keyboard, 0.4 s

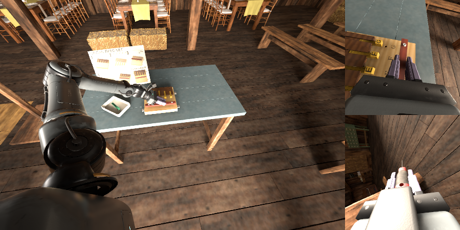R 268 587 -739, 43 65 -63, -56 74 37, 32. L -63 646 608, 78 62 10, 13 0 -99, 20. Head 64 53. Camera 709, 0 80 61, 100 0 0

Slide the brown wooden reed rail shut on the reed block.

R> x31 L> a7 f2 w45 x19
